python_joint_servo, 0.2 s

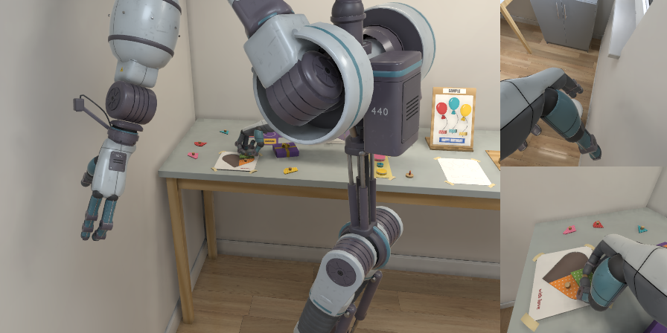R joints 22 63 -37 102 70 -35 33, 588 -317 11, -6 53 -85, 100 0 -7, 0, tips 25 45 133, 27 73 135, 9 55 83. L joints 146 -7 142 143 147 8 170, 365 512 272, 58 18 -80, 75 -51 42, 119, tips 21 14 152, 30 -130 154, 6 -130 154. Torso joints 568. Base. Camera -440 938 788, 56 -69 -45, -79 -62 -2
right.servo_j([0.381, 1.093, -0.649, 1.788, 1.228, -0.608, 0.584])
right.gripper.move(0.000)
right.move_thumb(0.025, 0.045, 0.133)
right.move_index(0.027, 0.073, 0.135)
right.move_middle(0.009, 0.055, 0.083)
left.servo_j([2.546, -0.126, 2.484, 2.487, 2.572, 0.133, 2.961])
left.gripper.move(0.119)
left.move_thumb(0.021, 0.014, 0.152)
left.move_index(0.030, -0.130, 0.154)
left.move_middle(0.006, -0.130, 0.154)
torso.move(0.568)
base.move(0.000, 0.000, 0.000)

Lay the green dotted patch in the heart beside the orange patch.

right.servo_j([0.380, 1.087, -0.651, 1.779, 1.235, -0.606, 0.577])
right.move_thumb(0.025, 0.048, 0.132)
right.move_index(0.027, 0.071, 0.134)
right.move_middle(0.009, 0.055, 0.082)
